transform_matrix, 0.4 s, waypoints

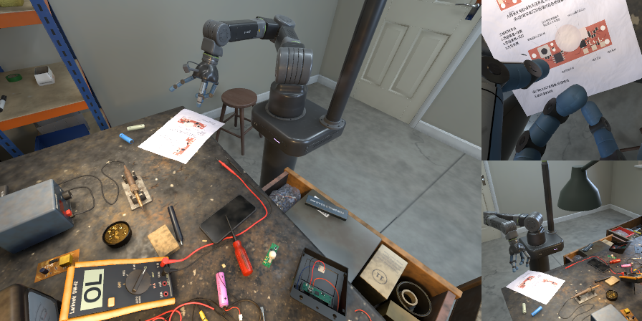R 299 -201 87, 41 7 -91, -51 -81 -29, 53, tips 0 -27 147, 115 0 128, 0 42 147, 16 0 119. Camera 611 532 532, -41 -58 -70, -82 57 1
matrix: 0.753 -0.513 0.412 0.299 -0.587 -0.807 0.067 -0.201 0.298 -0.292 -0.909 0.087; gripper: 0.053; thumb: 0.000 -0.027 0.147; index: 0.115 0.000 0.128; middle: 0.000 0.042 0.147; ring: 0.016 0.000 0.119

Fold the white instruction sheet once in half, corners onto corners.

matrix: 0.516 -0.661 0.545 0.283 -0.829 -0.545 0.124 -0.236 0.215 -0.515 -0.830 0.034; gripper: 0.052; index: 0.116 0.000 0.128
